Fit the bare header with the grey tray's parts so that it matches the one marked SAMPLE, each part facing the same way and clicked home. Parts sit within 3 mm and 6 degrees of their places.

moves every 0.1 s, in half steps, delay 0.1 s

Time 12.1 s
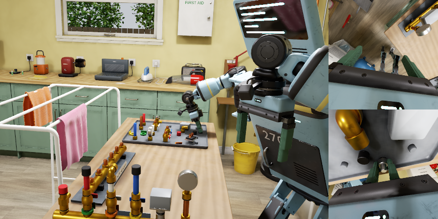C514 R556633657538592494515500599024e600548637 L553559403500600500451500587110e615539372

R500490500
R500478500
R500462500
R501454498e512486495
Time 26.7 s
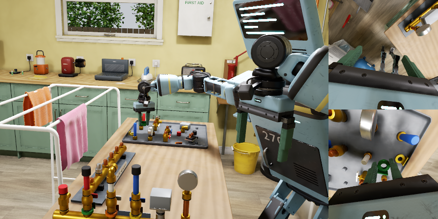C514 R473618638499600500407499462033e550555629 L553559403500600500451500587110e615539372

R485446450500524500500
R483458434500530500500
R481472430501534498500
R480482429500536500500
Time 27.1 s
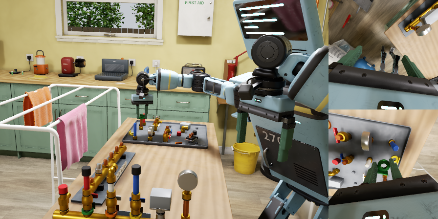C514 R470606626499600500402499481033e547556628 L553559403500600500451500587110e615539372

R483488429500536500500
R483492429500534500500
R483494429498534499500
R480498429498534499500
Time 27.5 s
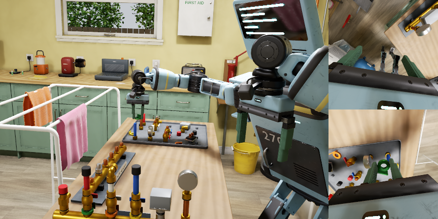C514 R466604610500600500400500508033e541557624 L553559403500600500451500587110e615539372

R480500429499534502500
R483502429499534502500
R483504429500536500500e467502477
R481506430500536500500e466498472
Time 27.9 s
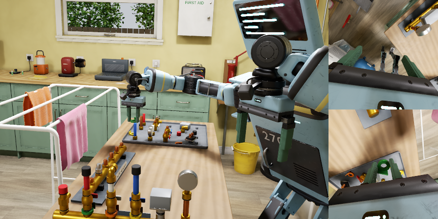C514 R462604595500600499406500534033e533559619 L553559403500600500451500587110e615539372

R480506429500534500500
R483508429500534500500
R483510429500536500500
R481510430499536502500
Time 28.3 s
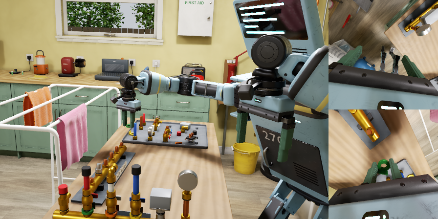C514 R458606579500600500419500558033e526560611 L553559403500600500451500587110e615539372

R481510430499534502500
R483512429500534500500
R483514429500534500500
R481514430500534500500
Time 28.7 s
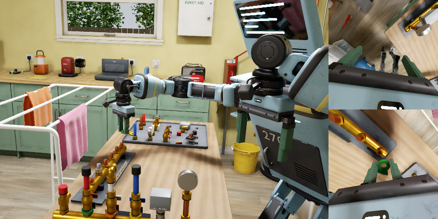C514 R454608563500600499437501578033e518561602 L553559403500600500451500587110e615539372

R481516430499534502500
R483518434500532503500
R487516448502526501500
R491514462500518500500
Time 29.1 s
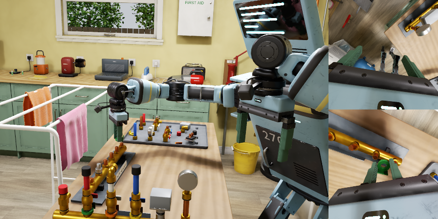C514 R450612548500600499458500591033e513563592 L553559403500600500451500587110e615539372

R495510482500510500500
hold
R500500500
hold
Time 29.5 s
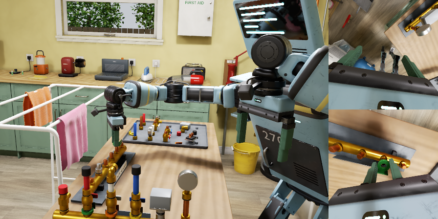C514 R449613545500600500464500593033e512564590 L553559403500600500451500587110e615539372

hold
R501504498498498499500
R501508498
R500512500
R500516500
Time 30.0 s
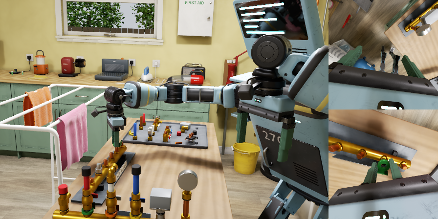C514 R449615544500600499463501593033e512565590 L553559403500600500451500587110e615539372

R502518501
R502520501
R500520500
R500518500
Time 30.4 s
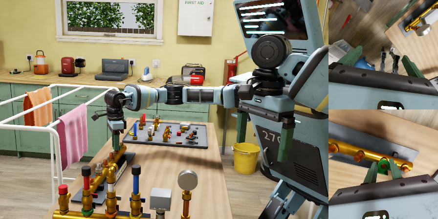C514 R449619545500600499464501593033e512566590 L553559403500600500451500587110e615539372

R500512500
R500508500
R500504500
R500502500
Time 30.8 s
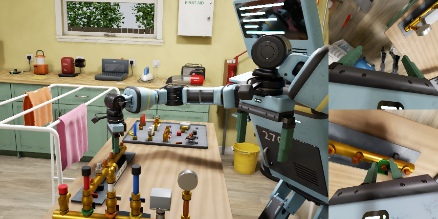C514 R449621545500600499464501593033e512567590 L553559403500600500451500587110e615539372

hold
hold
R500502500500500500512
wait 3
R500488500
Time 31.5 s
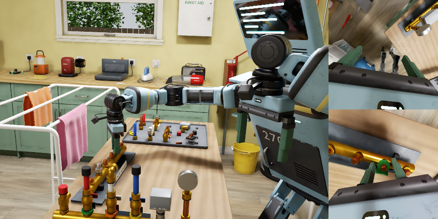C514 R449621545500600499464501593045e512567590 L553559403500600500451500587110e615539372

R500468500
R505454504500496500500
R514450512500492500500
R530456526501484498504
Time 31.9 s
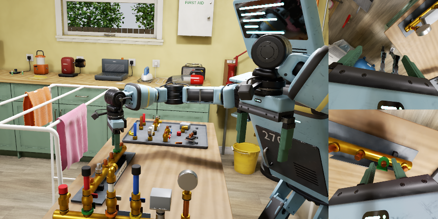C514 R450614545500600499461501592045e513564592 L553559403500600500451500587110e615539372

R550468544501474498500
R562484554500468500500
R566496558500466500500
R568504559498464499500
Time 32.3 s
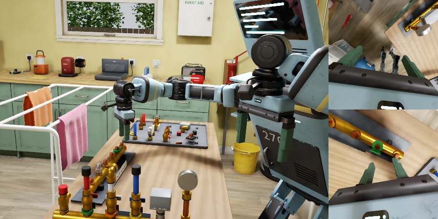C514 R461608555500600500444500583049e522562606 L553559403500600500451500587110e615539372

R569508558500464497500
R569512558501464498500
R569516558498464499500
R569516558498464499500
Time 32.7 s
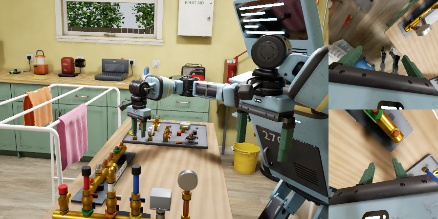C514 R476610568500600500423500564049e536559621 L553559403500600500451500587110e615539372

R568516559500464500500
R568520559500464500500e577482546
R569522558498464499500e578486539
R569522558498464499500
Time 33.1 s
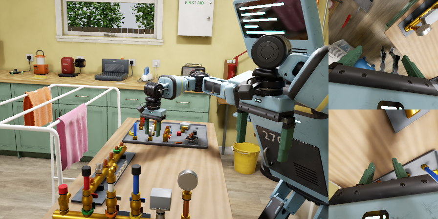C514 R491615581499600500408499540049e554555631 L553559403500600500451500587110e615539372

R568524559501464498500
R569526558501464498500
R567524557500464500500
R566526558498466499500
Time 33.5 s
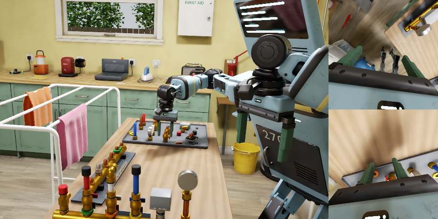C514 R506620594499600500401499513049e572549637 L553559403500600500451500587110e615538372

R562528554498468499500e574486507
R552526543500472500500e564492503
R539520532500478500500e547494501
R523514520500488500500
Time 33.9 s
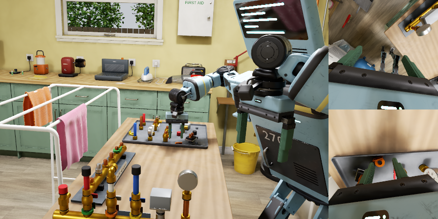C514 R519626605499600500400499490049e586547637 L553559403500600500451500587110e615539372

R509506508500496500500
R502502501
hold
hold
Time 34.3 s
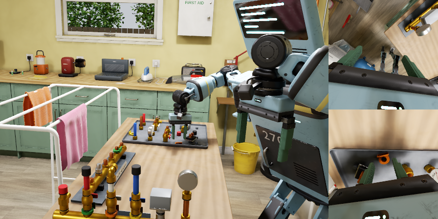C514 R521627607499600499401499487049e588547637 L553559403500600500451500587110e615539372

R497516503500498500500
R495530503
R496532502
R500528500
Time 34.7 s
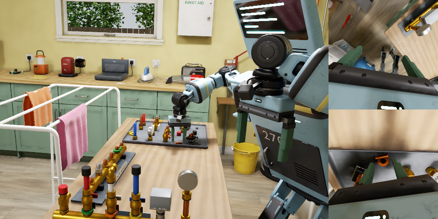C514 R520632607500600499401499486049e585547637 L553559403500600500451500587110e615539372

R500518500
R500508500
hold
hold
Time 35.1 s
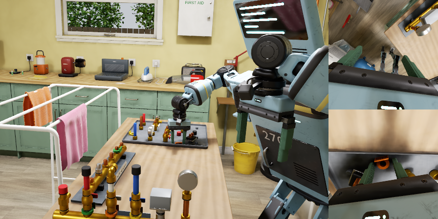C514 R520635607499600499401499486049e584547637 L553559403500600500451500587110e615539372

R500500500500498500473
hold
hold
hold
R500498500
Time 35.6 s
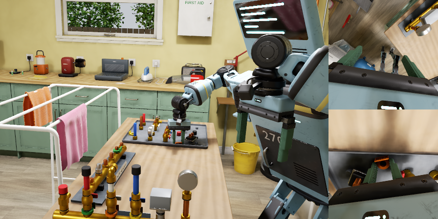C514 R520635607499600499401499485033e584547637 L553559403500600500451500587110e615539372

R500488500
R500478500
R500464500e516500500
R500456500e514500499
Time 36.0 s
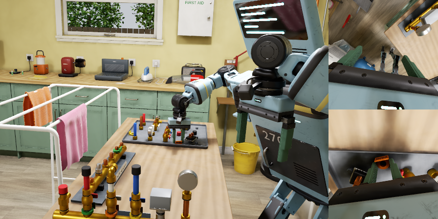C514 R520631607499600500401499485033e586547637 L553559403500600500451500587110e615539372

R500460500e510496498
R500472500e508496499
R500486500
hold
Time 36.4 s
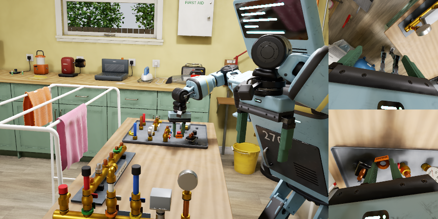C514 R520623607499600499401499485033e588546637 L553559403500600500451500587110e615539372

hold
R486494485500494500500
R471486469500488500500
R454482452501478498500
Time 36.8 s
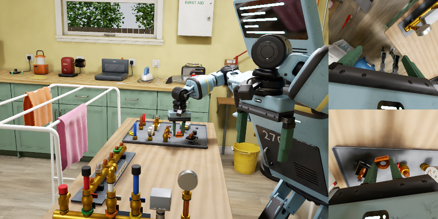C514 R518622605499600499402499482033e584546637 L553559403500600500451500587110e615539372

R441480437500472500500e422520495
R435480429500468500500e413526490
R432480426500466500500e402526481
R430482425500466500500e401526474
